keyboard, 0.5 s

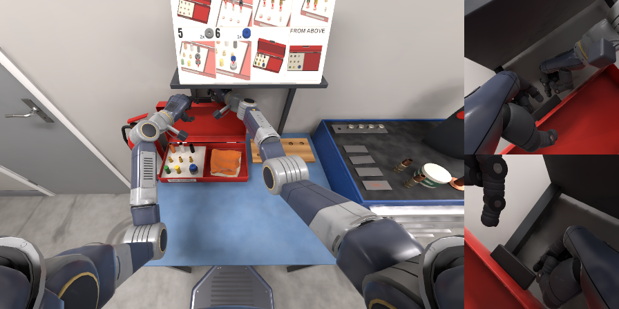R -101 438 690, -48 63 61, -39 -78 49, 0, tips 21 44 81, 17 48 125, 6 43 74, -10 40 66, -23 39 60. L -150 429 557, 30 71 64, -30 70 -65, 32, tips 15 -15 124, 15 -79 126, 7 -44 74, -10 -40 66, -21 -39 59. Base. Head 0 52. Camera 1572, 0 79 61, 100 0 0

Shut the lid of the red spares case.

R> d1 s2
